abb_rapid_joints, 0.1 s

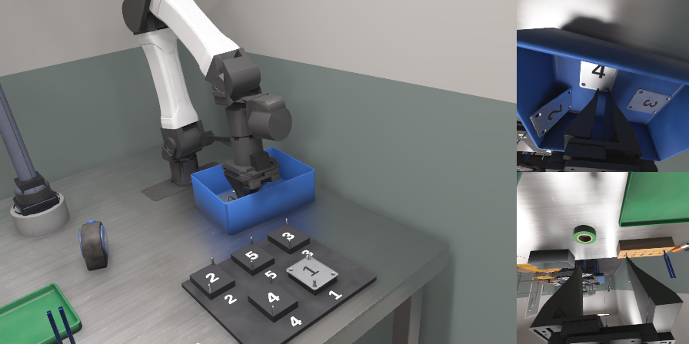R joints -1 -34 135 40 87 -9, 306 -302 122, 64 4 -77, -13 99 -6, 75. L joints -5 -10 137 47 89 -11, 249 323 18, 11 -1 -99, 11 99 0, 14. Camera 910 -135 476, -71 54 -45, 63 77 -8
T_ROB_R: MoveAbsJ [-0.7,-34.3,134.7,39.7,87.3,-8.7], vmax, fine, tool0;
T_ROB_R: g_MoveTo 75.0;
T_ROB_L: MoveAbsJ [-5.4,-9.7,136.6,47.0,88.6,-11.5], vmax, fine, tool0;
T_ROB_L: g_MoveTo 14.0;

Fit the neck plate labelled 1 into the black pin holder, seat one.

T_ROB_L: MoveAbsJ [-5.7,-9.7,136.6,47.0,88.5,-12.2], vmax, fine, tool0;
T_ROB_L: g_MoveTo 14.1;
